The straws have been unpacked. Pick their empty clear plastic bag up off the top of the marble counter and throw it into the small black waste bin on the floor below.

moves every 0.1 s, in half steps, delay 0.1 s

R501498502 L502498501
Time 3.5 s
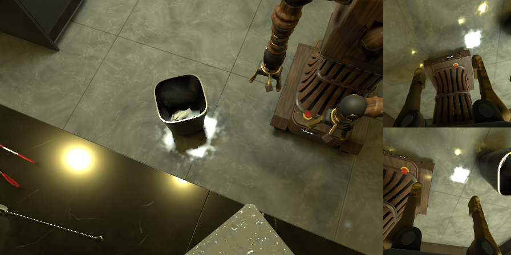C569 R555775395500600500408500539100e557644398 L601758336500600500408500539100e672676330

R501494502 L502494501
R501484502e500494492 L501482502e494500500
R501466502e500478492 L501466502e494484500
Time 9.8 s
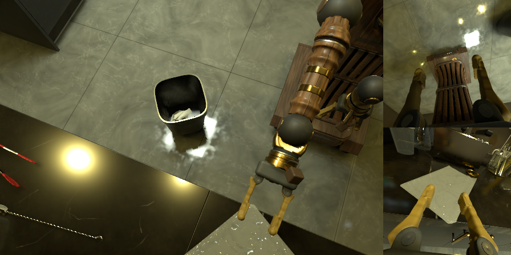C569 R519666254458523412410500543053e575641374 L601731336500600500408500539100e673648330

hold
hold
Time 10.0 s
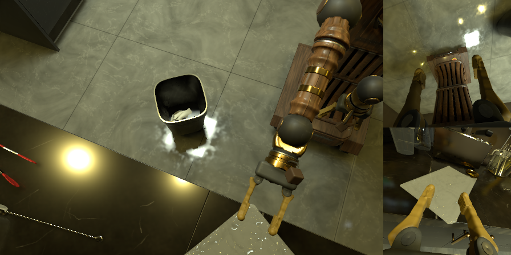C569 R519666254458523412410500543053e575641374 L601731336500600500408500539100e673648330

R499514519
R497528519
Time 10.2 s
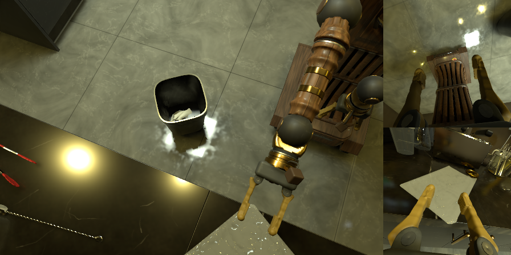C569 R519666254458523412410500543053e575641374 L601731336500600500408500539100e673648330

R495540520
R497540519
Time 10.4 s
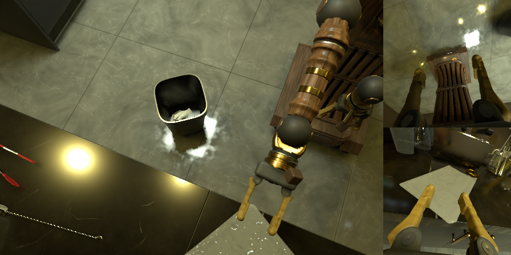C569 R519667254458523412410500543053e575642374 L601731336500600500408500539100e673648330

R499534519
R499528519
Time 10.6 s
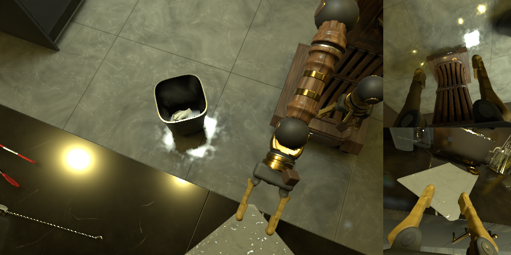C569 R519671254458523412410500543053e574643373 L601731336500600500408500539100e673648330

R499520519500500500497
R499518519502500499496
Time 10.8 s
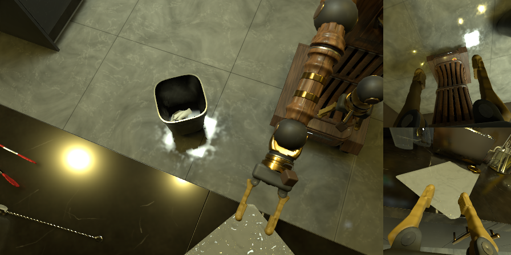C569 R519672254458522412410500543053e574644373 L601731336500600500408500539100e673648330

R499518519502500499509
hold
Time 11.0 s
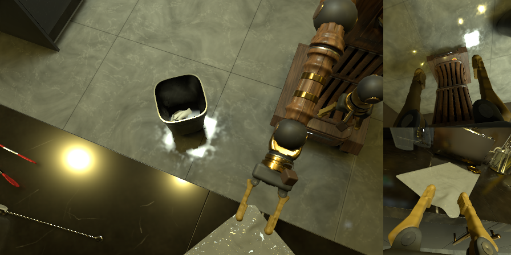C569 R519672254458521412410500543050e574645373 L601731336500600500408500539100e673648330

hold
hold
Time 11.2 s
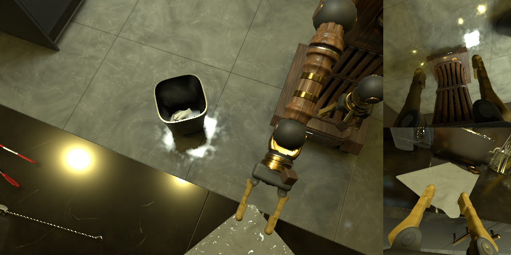C569 R519672254458521412410500543052e574644373 L601731336500600500408500539100e672648330

hold
hold
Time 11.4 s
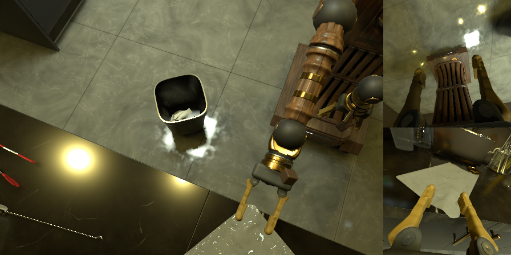C569 R519672254458520412410500543052e574644373 L601731336500600500408500539100e672648330

R501518520506502498490
R501518520506502498490
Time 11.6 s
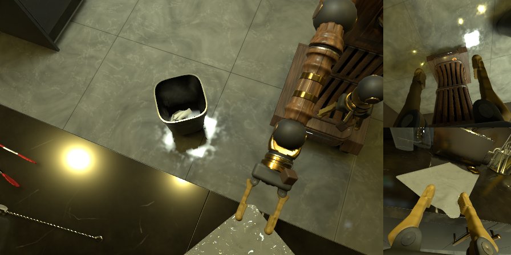C569 R519672254458520412410500543052e574644373 L601731336500600500408500539100e672648330

R501518520504500499490
R499518519504500499490
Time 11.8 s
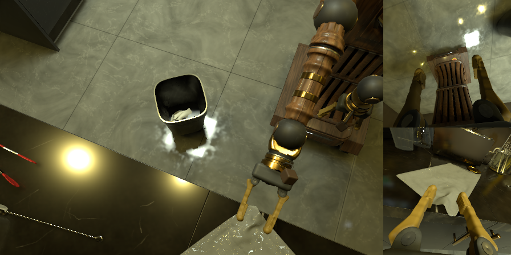C569 R519672254458521412410500543043e574644373 L601731336500600500408500539100e672648330

R499518519504500499490
R499518519504502499490
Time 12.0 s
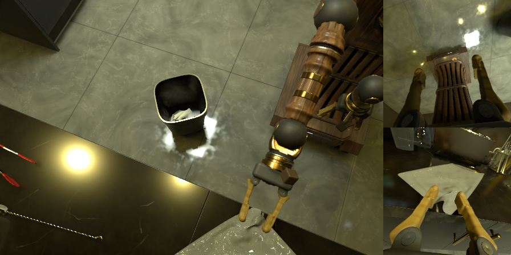C569 R519672254458520412410500543034e574644374 L601731336500600500408500539100e672648330

R498518517503502497490
R498518517503502497490
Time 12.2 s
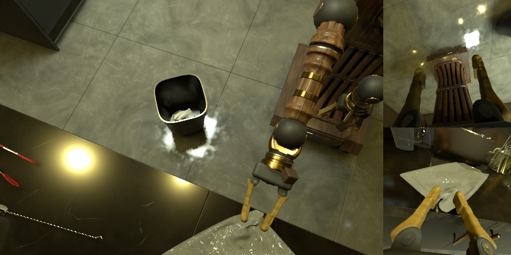C569 R519672255458520412410500543025e574643374 L601731336500600500408500539100e672648330

R498518517504500499490
R499518519504500499491
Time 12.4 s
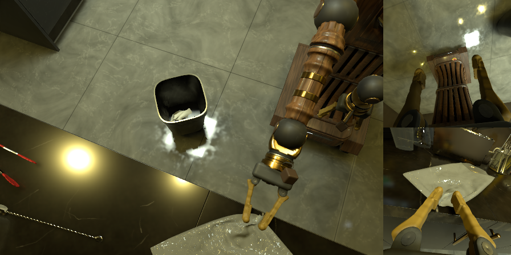C569 R519672254458520412410500543017e574644373 L601731336500600500408500539100e672648330

R501518518504500499493
R499518519503502497495
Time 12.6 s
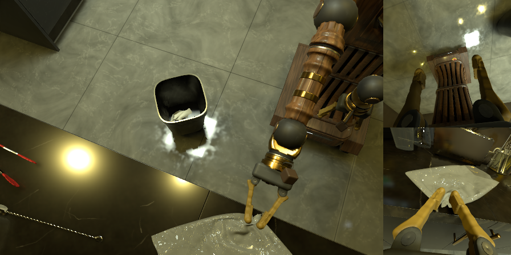C569 R519672255458520412410500543009e574644374 L601731336500600500408500539100e672648330

R500518516
hold
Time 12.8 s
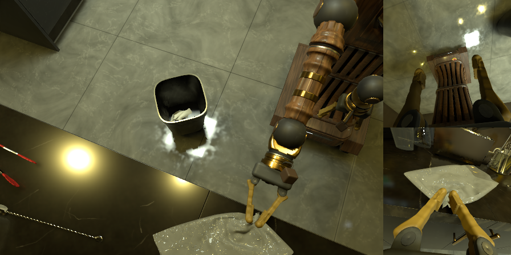C569 R519672255458520412410500543003e574643374 L601731336500600500408500539100e672648330

hold
R500518516504500499500
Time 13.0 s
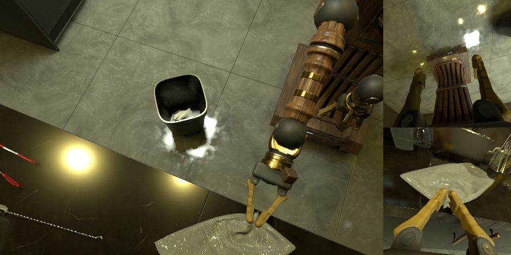C569 R519672255458521412410500543002e574643374 L601731336500600500408500539100e672648330

hold
hold
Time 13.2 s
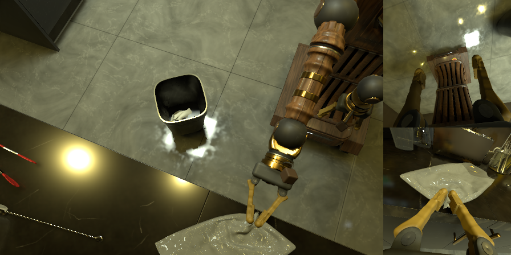C569 R519672255458521412410500543002e574643374 L601731336500600500408500539100e672648330

hold
hold
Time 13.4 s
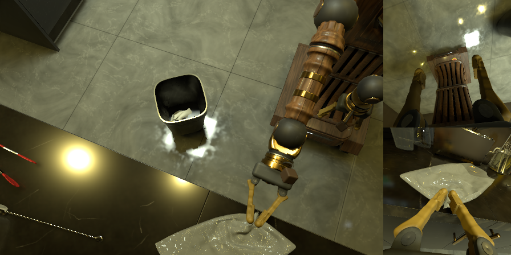C569 R519672255458521412410500543002e574643374 L601731336500600500408500539100e672648330

R501494520502502499500
R505470528500502500500
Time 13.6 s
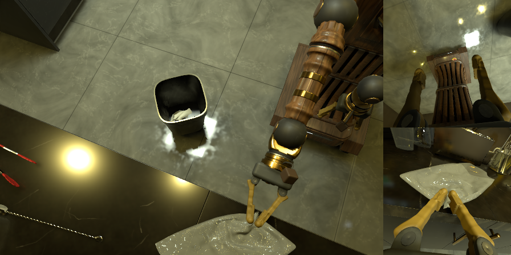C569 R519672255458521412410500543002e574643374 L601731336500600500408500539100e672648330

R509444541
R511422557
